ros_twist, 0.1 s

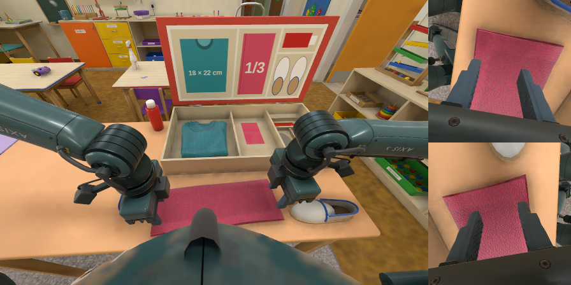R 288 -176 70, 1 2 -100, -100 -5 -1, 42. L 266 123 71, -1 -1 -100, 100 6 -1, 44. Base. Head -3 45. Camera 111 -4 446, 70 -4 -71, -5 -100 0

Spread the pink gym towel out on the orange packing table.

right_twist: {linear: {x: -0.001, y: -0.008, z: -0.031}, angular: {x: 0.00, y: 0.00, z: 0.00}}
right_gripper: {position: 0.042}
left_twist: {linear: {x: -0.006, y: 0.001, z: -0.030}, angular: {x: 0.00, y: 0.00, z: 0.00}}
left_gripper: {position: 0.044}
cmd_vel: {linear: {x: 0.000, y: 0.000}, angular: {z: 0.00}}
head: {pan: 0.00, tilt: 0.00}
